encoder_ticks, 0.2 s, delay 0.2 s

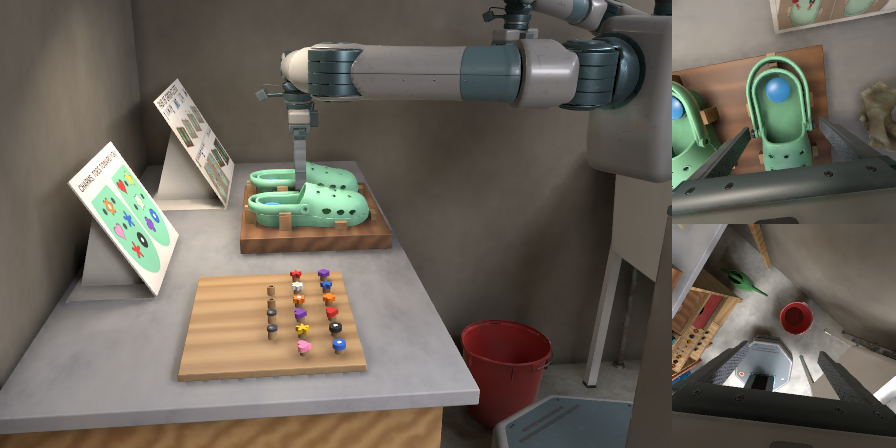R joints 99 33 -78 116 -76 102 -95, 507 -124 248, 0 0 -100, 0 -100 0, 128. L joints 91 55 -95 82 -89 85 -95, 661 445 83, 0 -1 -100, 85 -53 1, 126. Torso joints 651. Base. Camera -581 1276 501, 75 -57 -34, -60 -80 0
3177,2428,1157,3364,1187,3203,961,128,3086,2673,963,2986,1039,3017,971,126,651,0,0,2048

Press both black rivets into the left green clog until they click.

3177,2428,1157,3364,1187,3203,961,128,3085,2672,963,2982,1041,3018,968,68,651,0,0,2048
